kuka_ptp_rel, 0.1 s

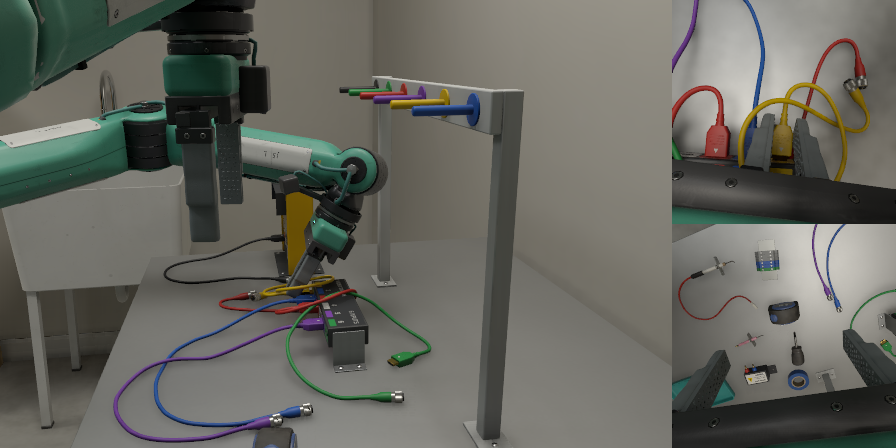R joints 111 10 -79 82 -71 107 -104, 544 37 282, 0 0 -100, 0 100 0, 110. L joints 102 52 -109 74 -67 110 -153, 577 432 54, -50 -5 -86, -8 100 -1, 19. Torso joints 523. Camera 639 -449 400, 0 96 -27, 100 -1 -1

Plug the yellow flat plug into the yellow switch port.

R: PTP_REL {A1 -0.04, A2 -0.03, A3 -0.03, A4 -0.08, A5 -0.03, A6 -0.01, A7 -0.06}
L: PTP_REL {A1 -0.09, A2 -0.46, A3 -0.13, A4 -0.81, A5 0.03, A6 0.02, A7 -0.43}
L: GRIP(9.1)
